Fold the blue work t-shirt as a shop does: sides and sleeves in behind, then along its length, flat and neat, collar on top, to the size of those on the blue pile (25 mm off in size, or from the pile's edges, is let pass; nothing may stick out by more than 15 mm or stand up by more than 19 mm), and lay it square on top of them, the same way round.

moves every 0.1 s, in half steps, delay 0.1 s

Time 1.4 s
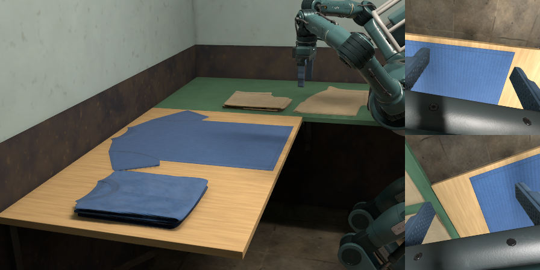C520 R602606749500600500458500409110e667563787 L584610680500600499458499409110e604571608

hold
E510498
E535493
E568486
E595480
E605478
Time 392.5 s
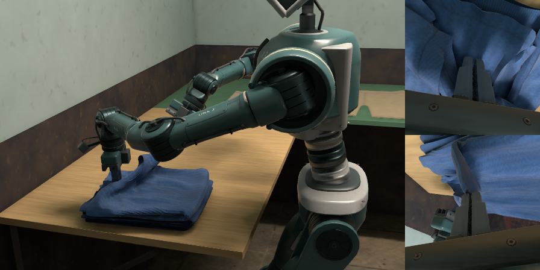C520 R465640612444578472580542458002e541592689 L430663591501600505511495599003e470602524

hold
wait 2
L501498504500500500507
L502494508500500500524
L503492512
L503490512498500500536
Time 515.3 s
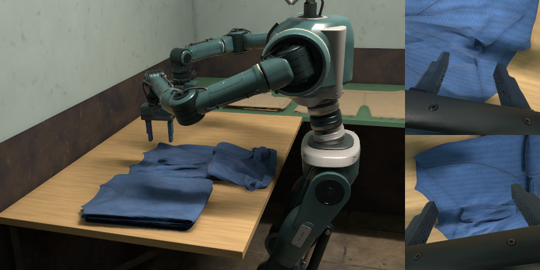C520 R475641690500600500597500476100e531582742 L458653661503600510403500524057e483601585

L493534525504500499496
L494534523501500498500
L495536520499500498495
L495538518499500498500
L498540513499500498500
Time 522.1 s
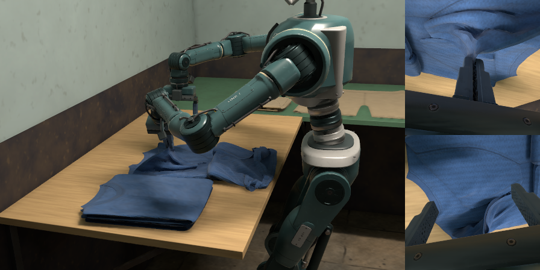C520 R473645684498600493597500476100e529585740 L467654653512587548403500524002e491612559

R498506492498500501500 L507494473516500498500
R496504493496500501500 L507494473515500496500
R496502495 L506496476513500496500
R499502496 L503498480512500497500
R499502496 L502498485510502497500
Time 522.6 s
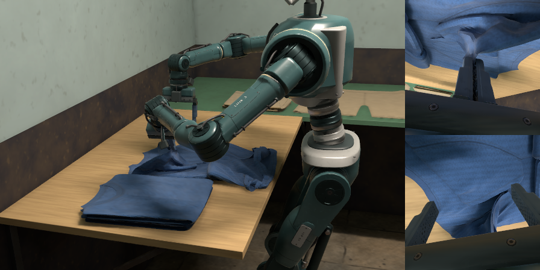C520 R472646682497599490597500476100e529586740 L468653646515578560403500523002e497614547

R499502496498500501500 L503500489506502498500
L503500495504500499500
hold
hold
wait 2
R498502499500498500497 L500500500500500500510
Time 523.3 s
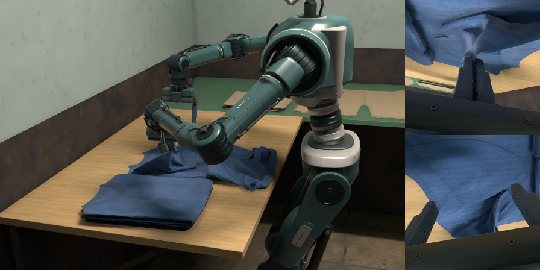C520 R472646682497599489597500476100e529586740 L469653645516576563403500524002e499614545

R495504495499496498492 L500500500500500500504
R491506492498494499500 L499498498
R488508489496492501493 L499498498500500500497
R486510487496490501500 L501496498
R484514486494488500491 L502496499
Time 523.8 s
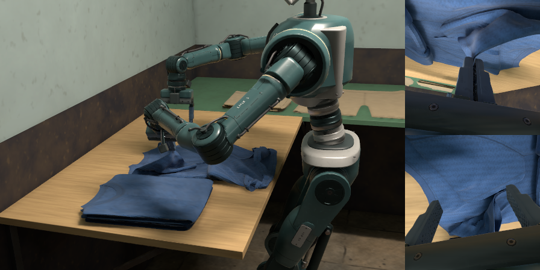C520 R470647680498599488598500480085e528587738 L469653644516576563403500524002e499614545

R483516484494488500500 L502496499
R483520484494488502492 L502496499
R482520482494486502500 L503496497
R483522484494486500492 L503496497502500499500
R485524485494486500500 L501496498
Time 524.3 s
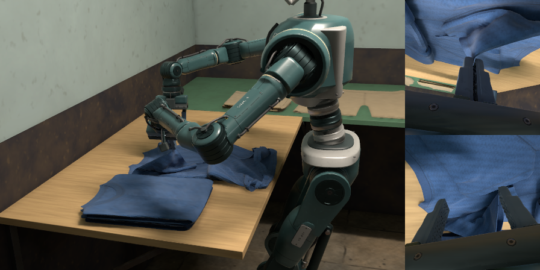C520 R465652675500598482600499493064e525591732 L469651644516576563403500524002e499613544

R485526485494488502492 L501496498
R487526483494488502500 L501496498
R487526485496486501493 L501496498
R485528485498486501500 L501496498
R485532485500488500495 L501496498
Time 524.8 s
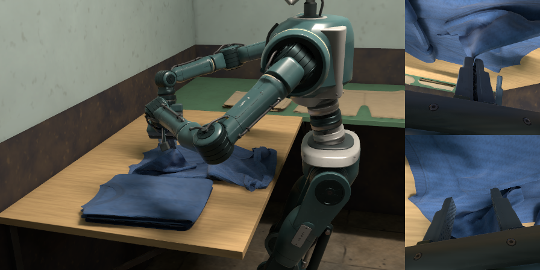C520 R462659671502597477600500506046e522595726 L470650643516575564403500524002e499613543

R487536485502488501500 L502496499502500499500
R488536487504488501496 L502496499
R491538492504490501500e488506472 L503496497
R495538495502492501500 L501496498
R498532499 L502496499
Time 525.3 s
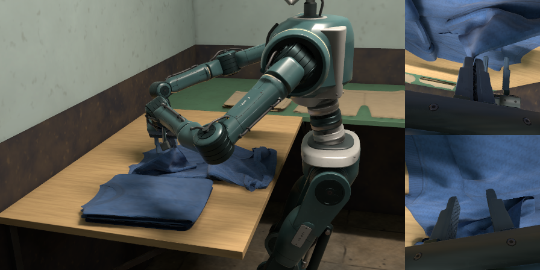C520 R459669668504598480599500517037e519598718 L470649643516575564403500524002e500613542

R500528500
R500522500 L502498499
R500514500
R500508500
hold
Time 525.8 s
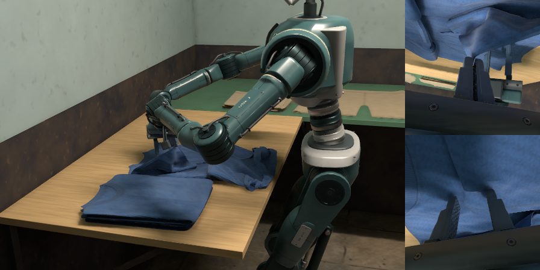C520 R459675668504598480598500517037e520601717 L471649643516575564403500524002e500613542

R500500500
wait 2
R500500500
R500502500
R500504500
R500506500
R499504498
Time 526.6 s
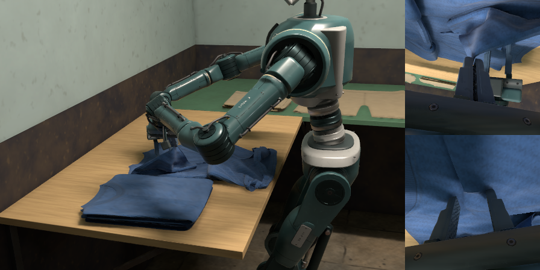C520 R459676668504598480598500517037e520601717 L471649643516575564403500524002e500613542

R499504498500500500493
R498504499
R496504499500500500490
R496502499500500500496
R495502497500500500497
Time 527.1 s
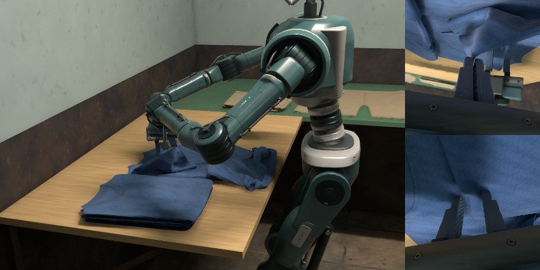C520 R458677668504598480598500517024e520602715 L471649643516575564403500524002e500613542

R493504498
R494502500500500500490
R494502500500500500490
R494504500500500500490
R493504498500500500494
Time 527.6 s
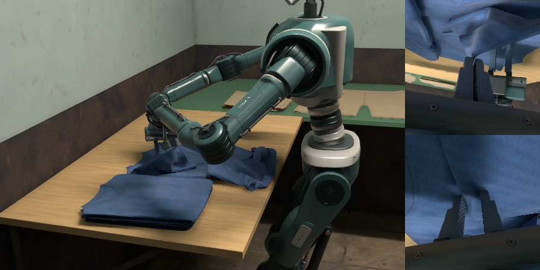C520 R457677667504598480598499517017e519602713 L471649643516575564403500524002e500613542

R493502498500500500492
R494502500
R494504500501500502497
R494504500
R494504500
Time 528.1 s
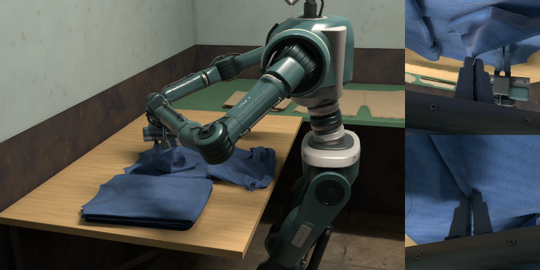C520 R456677667504598480598500517005e518602711 L471649643516575564403500524002e500613542

hold
R496504499
R498504501500500500490
hold
hold
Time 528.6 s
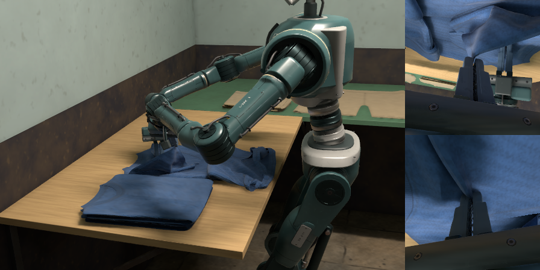C520 R455677667504598480598499517004e518602710 L471649643516575564403500524002e500613542

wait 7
R500500500500500500509
R501498498498498501507
R503494495496498501500
R507490494496496499490
R509486493496496499500
R508488491496496499500
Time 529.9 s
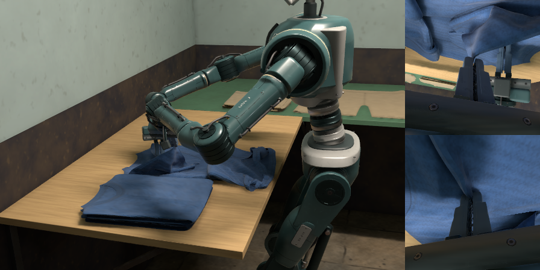C520 R456675666505597478598500520004e518601712 L471649643516575564403500524002e500613542

R507492490496496499500
R509494489494494500500
R511498488496494499500
R512500490496494499500
R511500488496494499500
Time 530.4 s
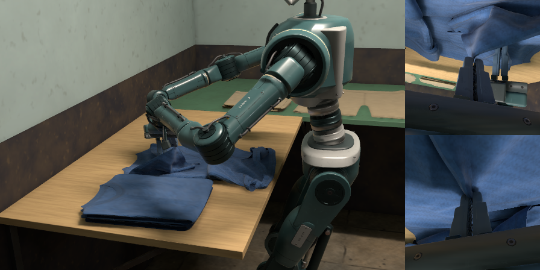C520 R458673663506596474597500523004e519602714 L471649643516575564403500524002e500613542

R512500490496496499500
R511502488496496499500
R511502488496494499500
R513504488496494499500
R511504488498496499500
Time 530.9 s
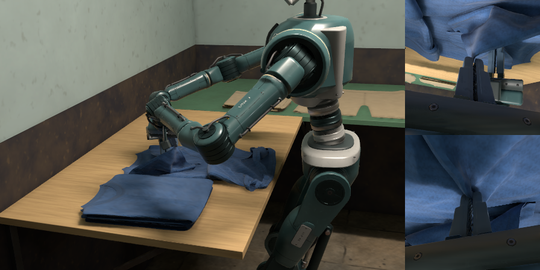C520 R461673660508595470596500528004e520603715 L471649643516575564403500524002e500613542

R508502491498496499500
R507500494
hold
hold
R500502500
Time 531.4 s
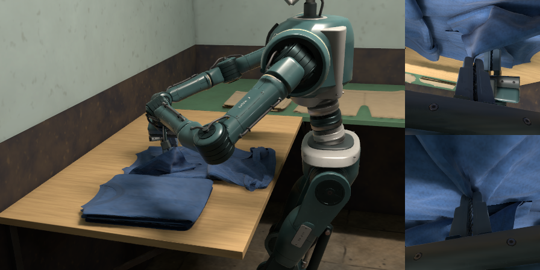C520 R463674659510595469595500531004e520604715 L471649643516575564403500524002e500613542

hold
hold
hold
R496500499500500500509
R492500500500500500490
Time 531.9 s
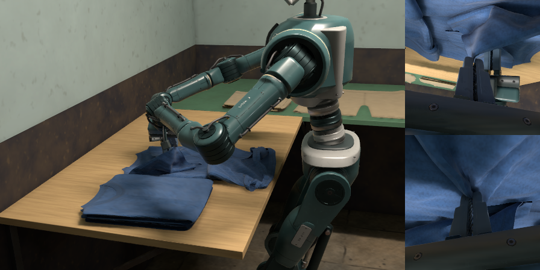C520 R463674658510595469595500530005e520604715 L471649643516575564403500524002e500613542

R490500501
R488500501
R487500499
R487500499
R490500501
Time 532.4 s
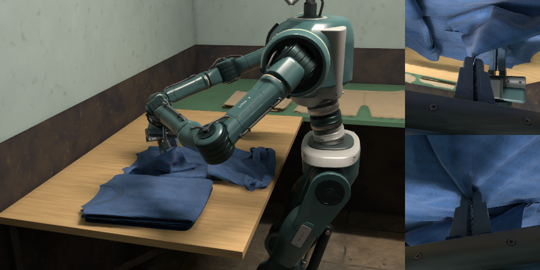C520 R460674658510595469595500530004e519603711 L471649643516575564403500524002e500613542

R490502503500498500510
R491500498500498500506
R491500496500500500513
R489500497
R489500497500500500520
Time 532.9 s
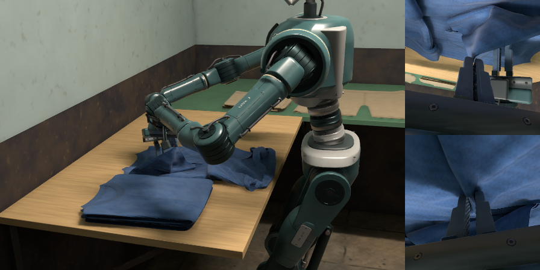C520 R458674658510594469595500531014e518603709 L471649643516575564403500524002e500613542

R491498496
R491498498501500502508
R491498496
R491498498
R494492500
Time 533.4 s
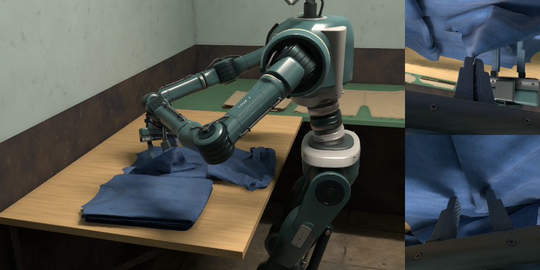C520 R455674657510595469595500531036e517602705 L471649643516575564403500524002e500613542

R495484504500502500503
R495474505500504500500
R494466508502504499505
R494458510504506501500
R498452515507510502508e499470534
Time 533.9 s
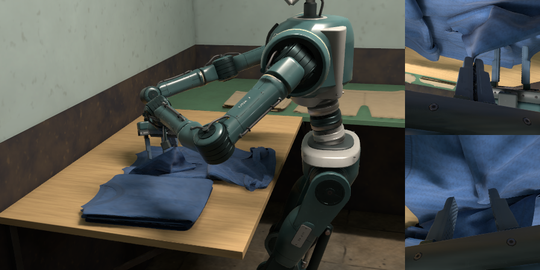C520 R454667659509595470596500529044e516600706 L471649643516575564403500524002e500613542

R503450526507516502500
R510452535508518500507
R513458544508518500500 L500500500
R514460548509516502508
R516466549509516502500
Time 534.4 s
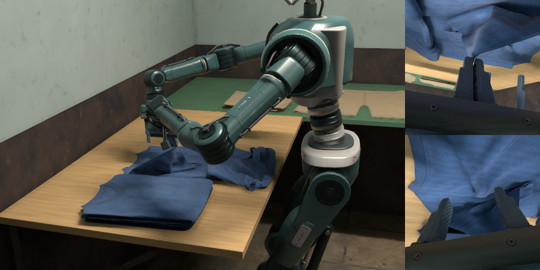C520 R456654669503597477599500513066e519592721 L471649643516575564403500524002e500613542

R517468551508516500507
R518472555508516500500
R518476555506516500506e521478544
R520478555506516500500
R522480556504514499506
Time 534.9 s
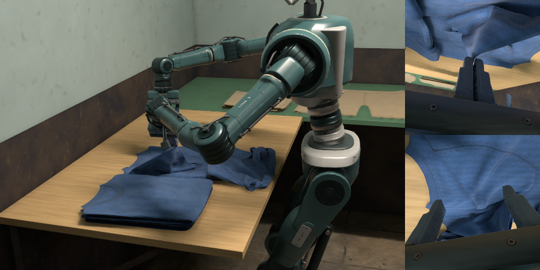C520 R460647682499599483600501499079e523588731 L471649643516575564403500524002e500613542

R524482556504514499500
R524484556504514499505
R526486555504512499500
R526488555502512499505
R527490552502512499500
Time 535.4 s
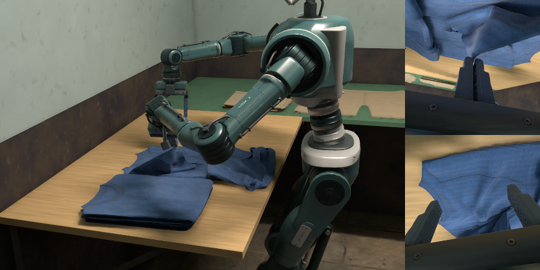C520 R467642699498599487599501485095e534585745 L471649643516575564403500524002e500613542

R527492551504512499503
R523496543504510499500
R519498536502508499500e525488522
R515500529
R510498520502504499500
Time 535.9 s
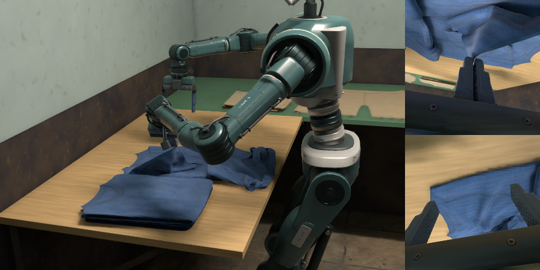C520 R472641710497599489597501477098e541582751 L471649643516575564403500524002e500613542

hold
R501500502500500500503
hold
hold
hold
hold
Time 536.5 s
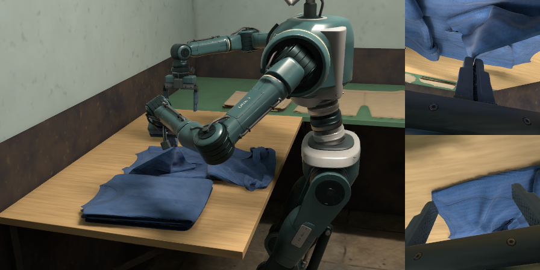C520 R473641711497599490597501476101e542582752 L471649643516575564403500524002e500613542

L499500504500502500500
L499500511498502501500
L497500518494504502500
L496500524492504502500
L496502530492506502500
L495502533491506505500
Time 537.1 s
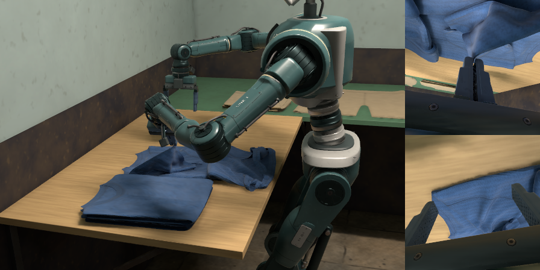C520 R473641711497599490597501476101e542582752 L470649646517577561404500526002e497613546

L496502538489508505500
L495502541487508504500
L495502541487508504500
L495502541488510503500
L494504539489510505500
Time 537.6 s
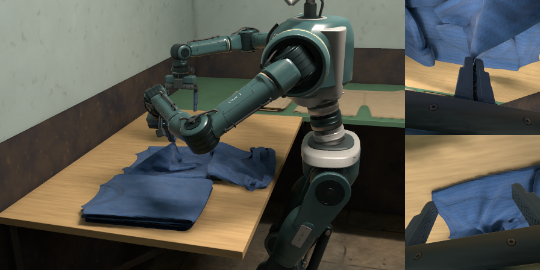C520 R473641711497599490597501476101e542582752 L469649657518584550406500534002e489611563

L494506537489510505500
L494510537489510505500
L496514537489510505500
L496516537489510505500
L495516535487510506500
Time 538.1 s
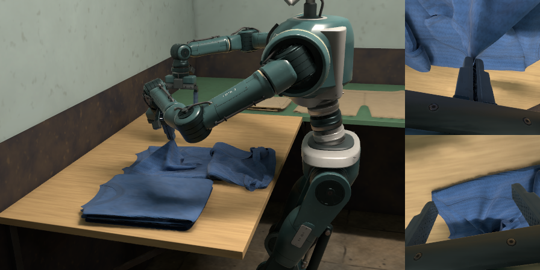C520 R473641711497599490597501476101e542582752 L468652667519589541409499542002e487609575

L495516535487510506500
L495518535489510505500
L497522534491510505500
L496524537491510507500
L496524537491510507500
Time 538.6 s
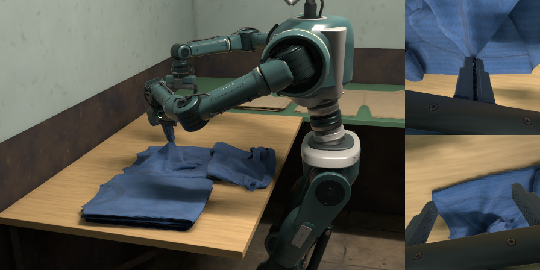C520 R473641711497599490597501476101e542582752 L466657677517594528414500552002e486606593

L497528534493510506500
L497532532493510506500
L496534530491508505500
L497532526493506504500
L499532519497506503500
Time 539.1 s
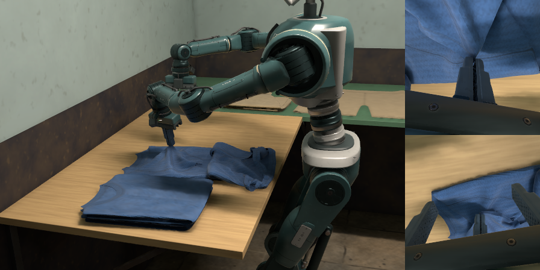C520 R473641711497599490597501476101e542582752 L466666686515597519419501559002e491604609

L498530513497504503500
L499524511497504503500
L498518509
L499514504
hold
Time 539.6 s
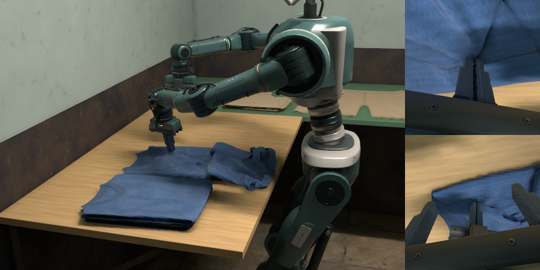C520 R473641711497599490597501476101e542582752 L465672689513598517421500562002e494604615

L501502502
hold
hold
hold
hold
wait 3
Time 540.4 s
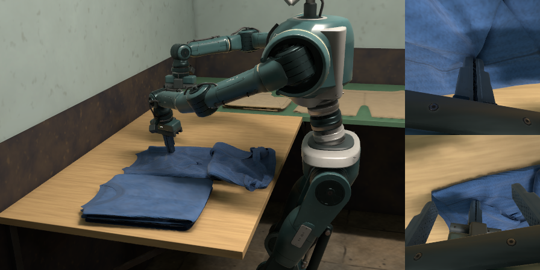C520 R473641711497599490597501476101e542582752 L465673689513598517421500562002e495605616

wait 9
L501500502
L504502505
L505502509
L505502511
L505502509
L505502509502500499500
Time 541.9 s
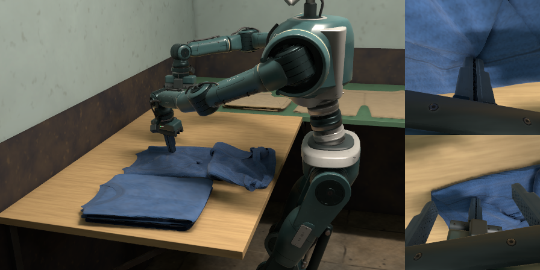C520 R473641711497599490597501476101e542582752 L466673691513598517421500562002e496604618

L505502509
L504502507502500499508
L502500506
L501498504500500500512
L501496502
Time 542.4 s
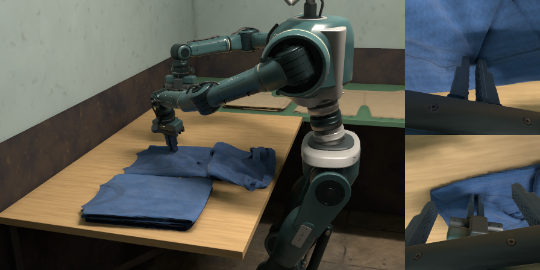C520 R473641711497599490597501476101e542582752 L467673693514597518421500562018e497604620

L500496500500500500506
hold
L500498500
L500492500
L500482500498498501503
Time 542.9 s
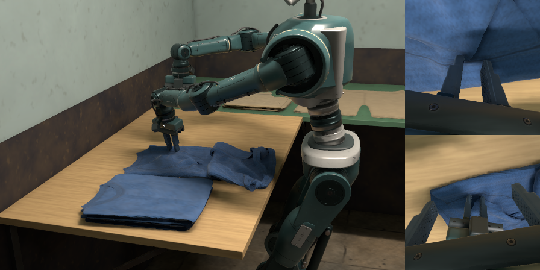C520 R473641711497599490597501476101e542582752 L467672693514597518421500562024e496604619

L498472499498494501500
L498464499498492501504
L499458496499490502500e480484481
L499454496499486502503
L496460493498482501500
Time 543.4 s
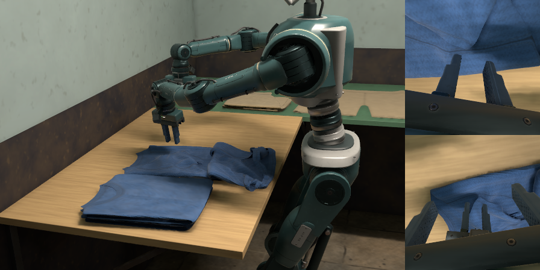C520 R473641711497599490597501476101e542582752 L467662692511598517416499555034e492600615

L495468489496478501504
L493472483496476501500
L492474479498476501503
L491478476498478501500
L488480474496478501503
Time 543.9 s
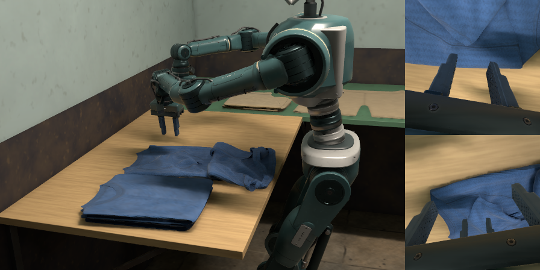C520 R473641711497599490597501476101e542582752 L465655688507598517407500538041e489599610

L487482470496476501500
L489482468498476501504
L488484466498478501500
L488486464496478501503
L488486464496476501500
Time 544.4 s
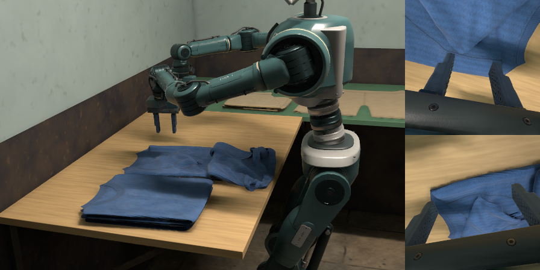C520 R473641711497599490597501476101e542582752 L462650680502599515401500517051e486599601

L487486462496476501505
L487486460496478501500e488492466
L484486457497478503505
L482486451497478503500
L481488447497478503505
